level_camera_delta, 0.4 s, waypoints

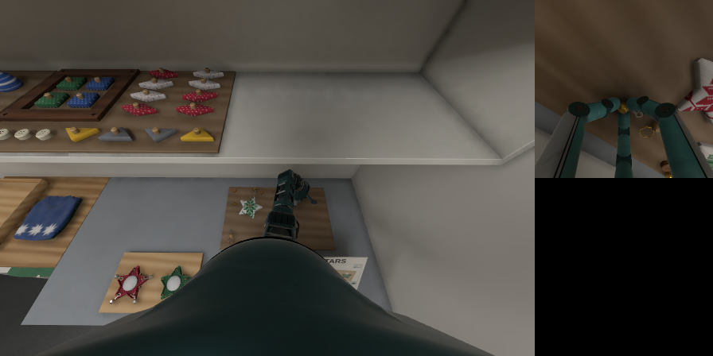R 152 851 437, -1 100 0, -98 0 -21, 12, tips 0 -15 152, 12 7 151, -12 7 151. Base. Camera 878, 0 83 56, 100 0 0

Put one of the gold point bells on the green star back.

R500483500499499499488t500508497i490495495m509495495 B500500500
